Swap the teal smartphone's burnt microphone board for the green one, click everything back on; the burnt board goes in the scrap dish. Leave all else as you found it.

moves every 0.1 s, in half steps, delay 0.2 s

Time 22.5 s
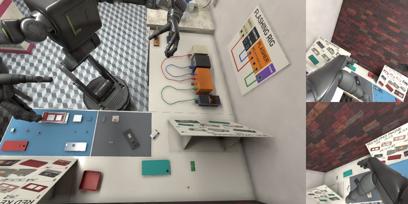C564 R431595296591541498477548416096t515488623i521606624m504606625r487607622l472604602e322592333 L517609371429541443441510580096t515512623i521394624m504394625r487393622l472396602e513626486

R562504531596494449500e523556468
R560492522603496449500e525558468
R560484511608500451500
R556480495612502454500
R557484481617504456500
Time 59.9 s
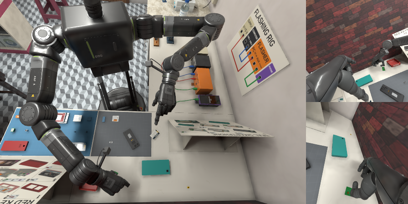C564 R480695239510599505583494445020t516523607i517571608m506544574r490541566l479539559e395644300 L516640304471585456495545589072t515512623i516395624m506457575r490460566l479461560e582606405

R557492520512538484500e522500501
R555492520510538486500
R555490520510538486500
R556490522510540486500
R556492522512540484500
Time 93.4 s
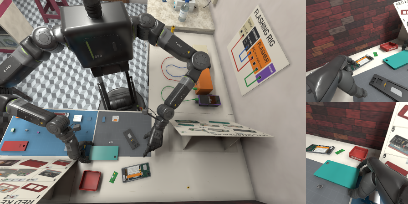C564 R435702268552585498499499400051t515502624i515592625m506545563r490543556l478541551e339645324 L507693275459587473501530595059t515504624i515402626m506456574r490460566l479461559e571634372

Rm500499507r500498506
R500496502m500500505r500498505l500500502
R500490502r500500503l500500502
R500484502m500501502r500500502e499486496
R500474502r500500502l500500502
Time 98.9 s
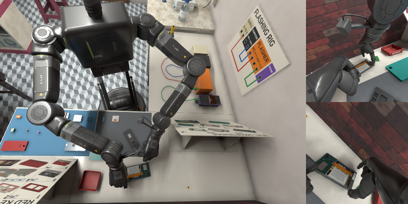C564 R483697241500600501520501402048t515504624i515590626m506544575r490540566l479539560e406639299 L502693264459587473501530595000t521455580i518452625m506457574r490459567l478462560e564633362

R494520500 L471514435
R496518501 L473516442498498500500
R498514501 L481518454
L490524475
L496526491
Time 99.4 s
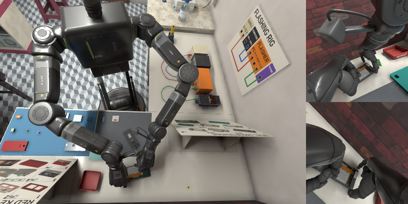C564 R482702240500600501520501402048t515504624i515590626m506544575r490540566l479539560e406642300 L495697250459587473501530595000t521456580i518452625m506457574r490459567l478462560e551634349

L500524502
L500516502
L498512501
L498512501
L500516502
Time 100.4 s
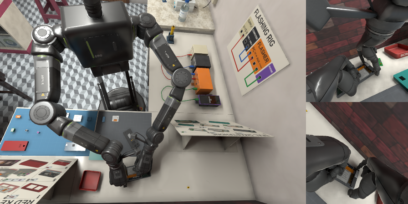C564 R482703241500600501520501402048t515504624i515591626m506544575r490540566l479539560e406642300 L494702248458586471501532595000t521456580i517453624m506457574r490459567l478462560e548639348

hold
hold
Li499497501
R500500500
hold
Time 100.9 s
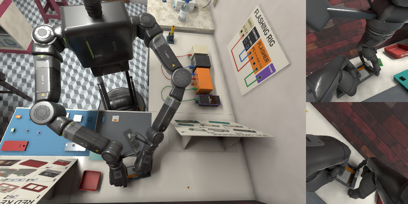C564 R482703241500600501520501402048t515504624i515590626m506544575r490540566l479539560e406642300 L494702247458586471501532595000t521456580i517453624m506457574r490459567l478462560e548639348

hold
R500500500
Rt499506501i500496500
Rt499506500
hold
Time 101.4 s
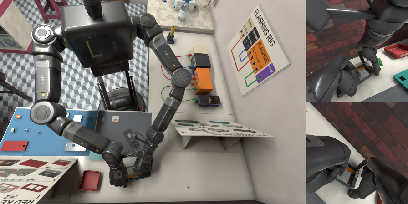C564 R482703241500600500520500402048t515504624i515590626m506544575r490540566l479539560e407642300 L494702247458586471501532595000t521456580i517452625m506457574r490459567l478462560e548639348

Rt500503500i500495500
Rt500504500
hold
Ri500501500
Rt501503500i501495500
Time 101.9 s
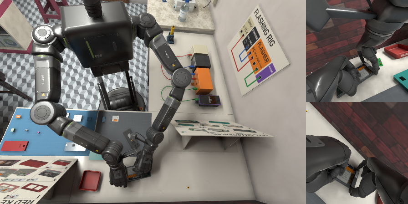C564 R482703241500600500520500402041t515510624i515587625m506544575r490540566l479539560e407642300 L494702247458586471501532595000t521456580i517452625m506457574r490459567l478462560e548639348

Rt502521497i502477498m500500497r500500498l500500498
Rt503537491i504461492r500500497l501500497
Rt504545487i505456488m500500497
Rm500500497r500500497l501501497
Rt504545485i505454485m500500497r500500497 Li500499500
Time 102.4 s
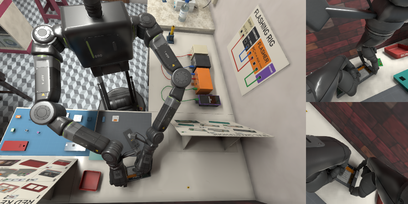C564 R482702241500600500520500402036t515513624i515584625m506544572r490540565l478539558e407642300 L494702247458586471501532595000t521456580i517451625m506457574r490459567l478462560e548639348

Rt505545485m500500497l501500498
Rt506545485m500500497r500500497l500500498
Li499498501
Rt507545485m500500497r500501497l500500498 Li499497501
hold
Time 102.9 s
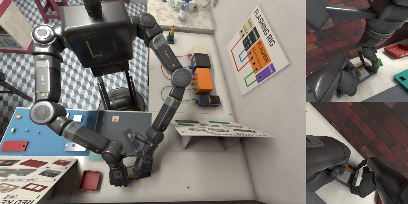C564 R482702241500600500520500402035t514514624i518584625m506544568r490540560l479540554e406642300 L494702247458586471501532595000t521456580i517451625m506457574r490459567l478462560e548639348

Rm500500497r500501498l500501498 Li499499500
R500500500
R500496500500500498500 Li500502499
R499494498502500490500t507545485m500501499r499501499l500501499
R499494498505500481500 Li500502499
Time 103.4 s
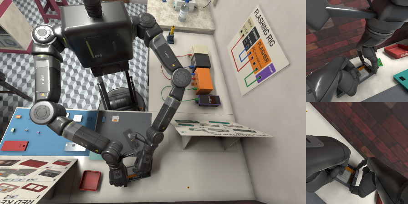C564 R482702241500600500520500402035t514514624i518584625m506544564r490541557l478541552e406642300 L494702247458586471501532595000t521456580i517450625m506457574r490459567l478462560e548639348

R496492499506500475500e462504495 Li499497501
R496492499506498475500r500502499 Li500503499
R498492500506498477500 Li499497501
R496494499506500477500 Li499499500
R496488499506500477500
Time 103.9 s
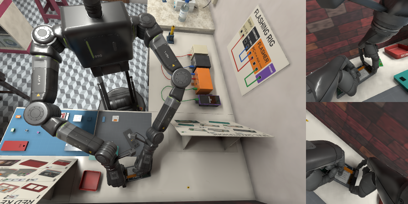C564 R482701241514599503520500402036t516514625i518584625m506545563r490542556l478542551e400643300 L494702247458586471501532595000t521456580i517451625m506457574r490459567l478462560e548639348

R494482499506500475500 Li500504499
R494476500507500473500
R494472500507500473500 Li501505498
R496478499505500481500 Li501505498
R498490500
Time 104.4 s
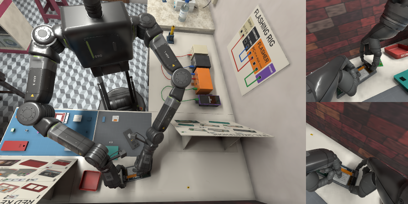C564 R482698241533594507521500402036t517514625i518584625m506545563r490543556l478542551e392645301 L494702247458586471501532595000t521456580i517451625m506457574r490459567l478462560e548639348

Li501505498
Li501506498
Li501507497
Li501508497
Li500506497
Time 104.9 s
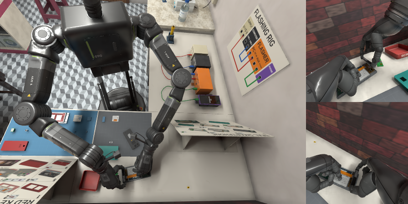C564 R482695240541591509521500402036t517514625i518584625m506545563r490543556l478542551e388646301 L495702247458586471500532595000t521456580i518453624m506457574r490459567l478462560e548639348

R501500502t506545484
hold
Li501507497
hold
Li501507497
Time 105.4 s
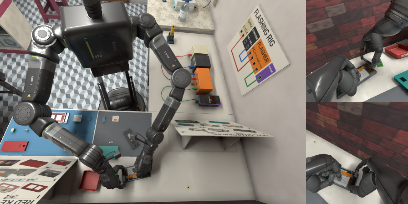C564 R482696241541591509521500402035t518514624i518584625m506545563r490543556l478542551e388646301 L494702247458586471500532595000t521456580i518454624m506457574r490459567l478462560e548639348

R500498502t502543485 Li501508497
hold
hold
Li501506497
Li501506497
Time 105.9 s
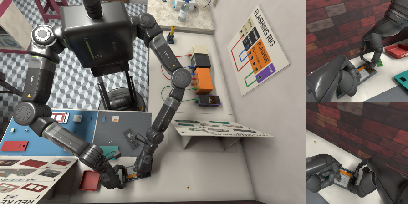C564 R482695241541591509521500402035t519515624i517585625m506545563r490543556l478542551e388646301 L494702247458586471500532595000t521456580i518457623m506457574r490459567l478462560e548638348

Li501504497
Li500502499
Li500503499
hold
hold
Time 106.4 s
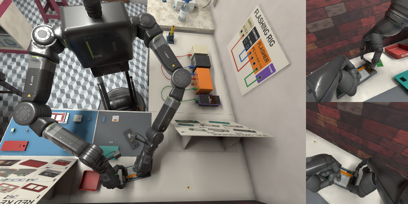C564 R482696241541591509521500402035t519515624i517585625m506545563r490543556l478542551e388646301 L494702247458586471500532595000t521456580i518458622m506457574r490459567l478462560e548638348

Li500502498
R498490508500500498500t501537490i502459490
R492472523t501532492i501464492 Li500500499
R484468549501496494500t500528494i500467494
R473482582504492491500t500527494i501470495e430502509 Li500500501
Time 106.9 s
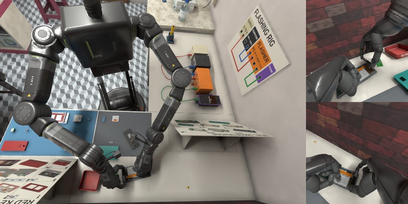C564 R482695242542590509521500402035t519515624i517585625m506545563r490543556l478542551e387646301 L494702247458586472500532595000t521456580i518458621m506457574r490459567l478462560e548638348

R464504602505490489500t500525495i503473496e419514519
R463512608505492489500t499525495i503475496e420518523 Li500502500
R464514604505492489500t499523496i503475497 Li500501499
R467514599504492491500i503476497 Li499498500
R471512590504492491500t499522496 Li499498500
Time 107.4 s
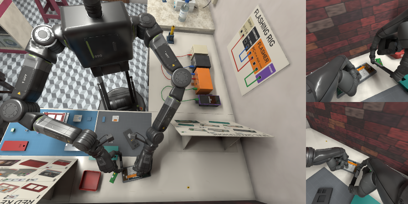C564 R476692260547587512526500403036t518513624i514584625m506545563r490543556l478542551e373648305 L494702247458586472500531595000t521456580i518458622m506457574r490459567l478462560e548638348

R473510582504492493500 Li499496501
R476510572504492493500i502477497 Li499496501
R478510565504494493500t500521497e461506523 Li499495501
R482510557504494493500 Li498495501
R486512550 Li498494501
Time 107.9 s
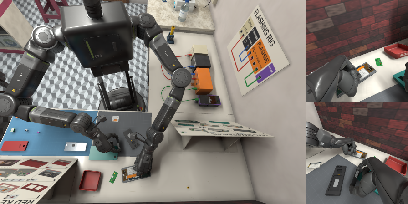C564 R470695283553583518532500405036t516513624i515584625m506545563r490543556l478542551e358653314 L494702248458586472501531595000t521457581i518457623m506457574r490459567l478462560e548639348

R488518538503496497500
R494524525 Li498494502
R497526512 Li498494502
R499524504
R500516498 Li499496501
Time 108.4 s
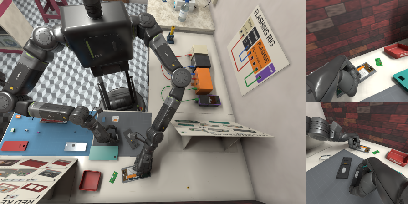C564 R467698293555581521534500406037t515512624i515583625m506545563r490543556l478542551e354655317 L494702248458586472501531595000t521457580i518455623m506457574r490459567l478462560e548639348

R500508498 Li499495501
hold
hold
Li499496501
hold
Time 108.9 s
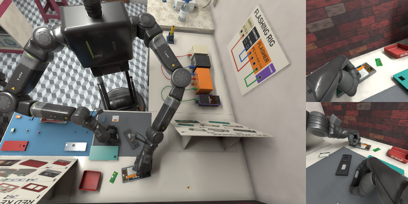C564 R467702293555581521534501406037t515512624i515583625m506545563r490543556l478542551e354656318 L494702248458586472501532595000t521456580i518455624m506457574r490459567l478462560e548639348

hold
R503500497
hold
Li499496501
hold
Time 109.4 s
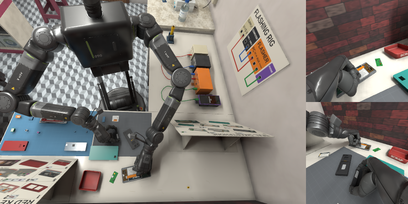C564 R467702293555581521534501406037t515512624i515583625m506545563r490543556l478542551e354656318 L494702248458586471501532595000t521456580i518454624m506457574r490459567l478462560e548639348

Li498495502
hold
Li498494502
Rt501517498i501484499 Li498494502
Rt500506500i500494500
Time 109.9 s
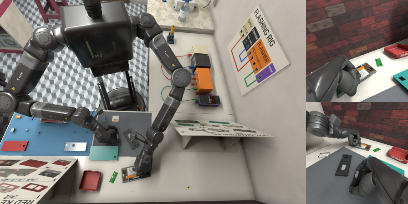C564 R467702293555581521534501406037t515512624i515583625m506545563r490543556l478542551e354656318 L494702248458586471501532595000t521456580i517453624m506457574r490459567l478462560e548639348

Rt500499500i500501500
Rt500499500i500501500
Rt500498500i500502500
Rt500498500i500502500
Rt500493500i500505500m500500502r500499501l500499501
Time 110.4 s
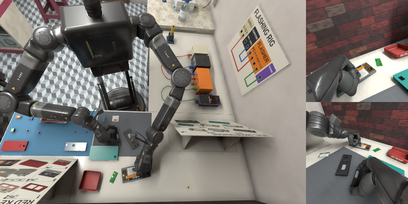C564 R467702293555581521534501406040t515510625i515585625m506545563r490543556l478542551e354656318 L494702248458586471501532595000t521456580i517451625m506457574r490459567l478462560e548639348

Rm500499505r500499502
Rt500496500i500502500m500500506r500498506l501498505
Rm500500506r500499504l501499504 Li499497501
R502498499i500499500m500500506r500498507l501498504
R502492499m500499505r500499505l500500504
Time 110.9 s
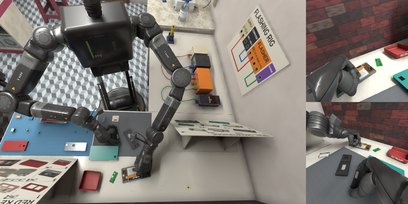C564 R467702293555581521534501406048t515504625i515590625m506544567r490542558l478540553e354656318 L494702248458586471501532595000t521456580i517451625m506457574r490459567l478462560e548639348

R502486499l500500504
R500476500r500500502
R500468500 Li499498500
R500458500
R500456498 Li499499500
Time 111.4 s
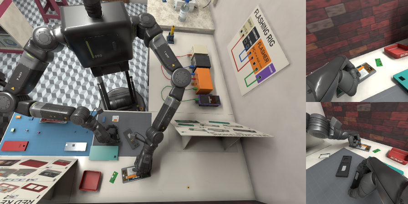C564 R467700293555581521534501406048t515504625i515589625m506544574r490540566l478539559e354656318 L494702248458586471501532595000t521456580i517451625m506457574r490459567l478462560e548639348

R502466499
hold
Li499500500
hold
Li499497501
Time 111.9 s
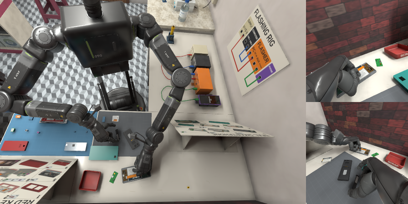C564 R467692293555581521534501406048t515504625i515589625m506543574r490540566l478539560e353652316 L494702247458586471501532595000t521456580i517450625m506457574r490459567l478462560e548639348

Ri500501500
Rt500496500i500505500 Li499498501
Rt500491500i500511500 Li499499500
Rt500486499i500514499 Li500501499
Rt500488498i500510498 Li500502499
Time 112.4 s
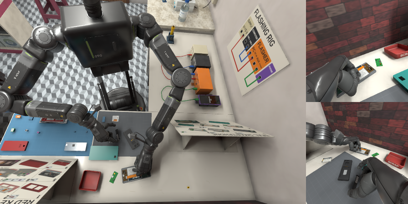C564 R467692293555581521534501406051t515502625i515593625m506543574r490540566l478539560e353652316 L494702248458586471501532595000t521456580i517450625m506457574r490459567l478462560e548639348

Li499499500
Rt500497499
hold
Ri500504499
hold
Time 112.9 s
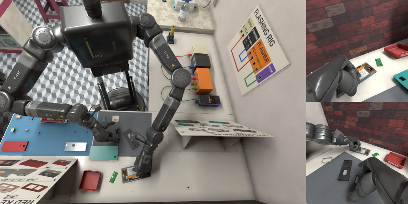C564 R467692293555581521534501406069t515488623i515602625m506543574r490540566l478539560e353652316 L494702247458586471501532595000t521456580i517452624m506457574r490459567l478462560e548639348

R503500495498500501500t500509502i500497501
R514500470496502509500t500514501i500489501e523490481
R524500444493504519500t500515499e548484465 Li499498501
R535500416491506527500t500512495i500489497e573478454
R542502405490508533500t500511488i500489490e588480454
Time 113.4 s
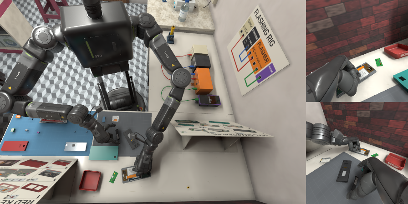C564 R468692289553583519534500406057t515498624i515596626m506543574r490540566l478539560e355652315 L494702247459586471501532595000t521456580i517452624m506457574r490459567l478462560e548639348

R547502394487508534500t501511484i501487483e600476455 Li499499500
R547504394487508534500t501510487i501489485e605474460
R545504392487508534500t501511493i501490492e609472467
R545502394487508536500t501510498i501490498e615470475 Li499498501
R544502400487508534500t501512500i501489500e619472484
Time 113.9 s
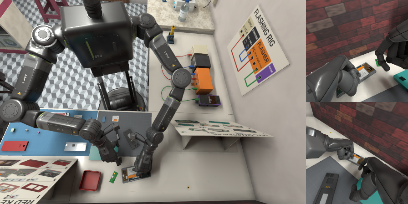C564 R477694262527596509527502404027t516518607i516576608m506543574r490540566l478539560e380645302 L494702247458586471501532595000t521456580i517452624m506457574r490459567l478462560e548639348

R540504405488508532500t500500499i500499499e619474495
R535510416489508528500t500502498i500497498m500500498r500500498l501500498e613480503 Li499500500
R529518433490506522500t500497500i500497500m500500501r500500501l501500500e598488510
R518528459492504515500t500502500m500500501r500500501
R507534481t501503501m500500501r500500501l500500501
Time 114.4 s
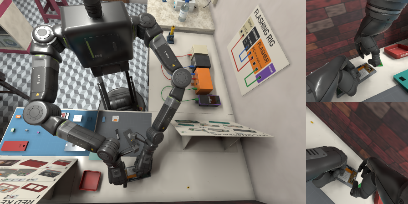C564 R484695242504600502522501402016t517525606i517568607m506544573r490540565l479539559e402640299 L494702247458586471501532595000t521456580i517451625m506457574r490459567l478462560e548639348

R499526496t501504500i500499500 Li500501500
Rt500501499i500497499
Rt500505498i501493497m500500497r500500497l500500498
Rt500499500i500499500m499500500r499500500l501500500
Rt500504499i500497499m500500499r500500499l500500499
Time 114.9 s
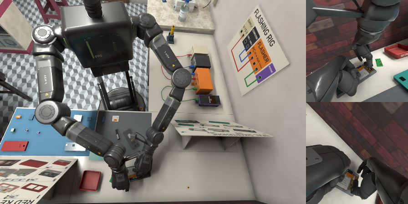C564 R485701238500600500521500402011t517528606i518564608m506543574r490540566l479539559e411641301 L494702247458586471501532595000t521456580i517451625m506457574r490459567l478462560e548639348

Rt500499501i499504501m500500502r500500501l500500501 Li500502499
Rt500500501r500500501
R498498501
hold
Li500504499
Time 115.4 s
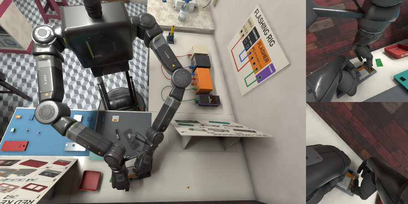C564 R485701238500600500521500402009t517529606i518564607m506543574r490540566l478539559e411641301 L494702247458586471501532595000t521456580i517451625m506457574r490459567l478462560e548639348

hold
hold
Li500502499
Li500502499
hold
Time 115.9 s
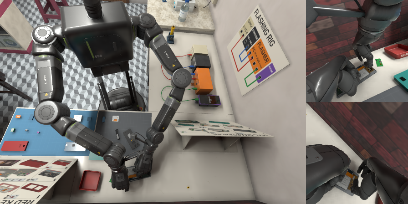C564 R485701238500600500521500402010t517529607i518564607m506543574r490540566l478539559e411641301 L494702247458586471501532595000t521456580i517452625m506457574r490459567l478462560e548639348

Li499500500
R500502500
R498512500
R499520498
R499522498
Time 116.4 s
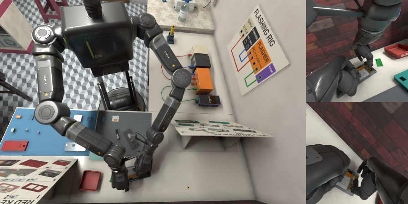C564 R485701238500600500521500402010t517529607i518564607m506543574r490540566l478539559e411641301 L494702247458586471501532595000t521456580i517453624m506457574r490459567l478462560e548639348

R500520498
R498518500
R500512502
hold
R500502502i500500501 Li499500500
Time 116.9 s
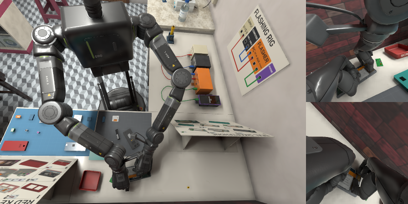C564 R485706237500600500521500402010t517529607i518564607m506543574r490540566l478539559e412644302 L494702247458586471501532595000t521456580i517453624m506457574r490459567l478462560e548639348

hold
hold
hold
Rt500505500i500496501
hold
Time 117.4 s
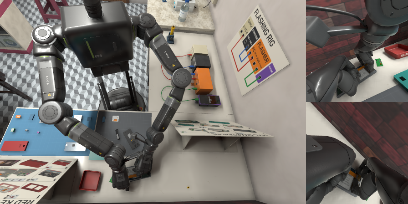C564 R485706237500600500521500402010t517529607i518564607m506543574r490540566l478539559e412644302 L494702247458586471501532595000t521456580i517452625m506457574r490459567l478462560e548639348

Ri500496501 Li500501500
Rt500500499i500495501
Rt500497499
Ri500495500
Rt500498500i500495500
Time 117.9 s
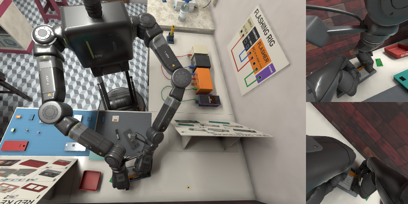C564 R485706237500600500521500402003t517533606i518559608m506543574r490540566l478539559e412644302 L494702247458586471501532595000t521456580i517452625m506457574r490459567l478462560e548639348

Ri500499500
Rt501504499i501497498m500500499r500500499l500500499
Rt501509497i501494496m500500497r500500497l501500497
Rt501511495i502491494
Rt501509496i502491495m500500497r500500497
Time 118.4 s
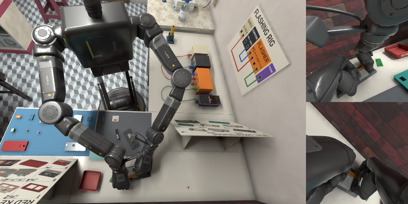C564 R485706237500600500521500402003t518532606i519556607m506543574r490540566l478539559e412644302 L494702247458586471501532595000t521456580i517452625m506457574r490459567l478462560e548639348

R498500501t501510495i502489494m500500497r500500497l501500498
R500498502m500500497l501500498
R500494500m500500497r500500497l500500498
R500490500t501509495m500500497r500500497l500500498
R500486500 Li500502499
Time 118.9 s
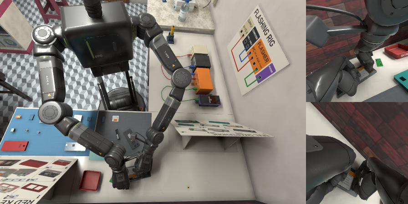C564 R485706237500600500521500402001t518534606i519557608m506543569r490540561l479539555e412644302 L494702247458586471501532595000t521456580i517452625m506457574r490459567l478462560e548639348

R500482500m500500497r500501497l500501498
R498480501
R498480501 Li500501500
R498482500m500501498r500501499l500501499 Li499500500
Li500501500
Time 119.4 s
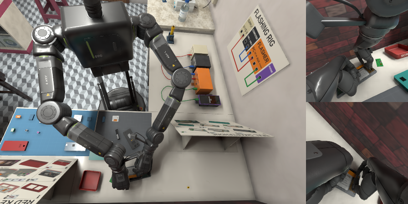C564 R485703237500600500521500402001t518534606i519556608m506544565r490540557l478540552e412643301 L494702247458586471501532595000t521456580i517452625m506457574r490459567l478462560e548639348

Li500502499
Rm500501499r500501499l500501499
hold
Li500503499
Rr499502500
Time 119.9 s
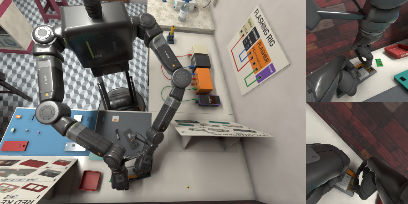C564 R485701237500600500521500402002t518534606i519556608m506545563r490542556l478542551e411642301 L494702247458586471501532595000t521456580i517452625m506457574r490459567l478462560e548639348

hold
hold
R489488493 Li500502499
R477478492t500507496i502491495
R460472511t500505497i502492496
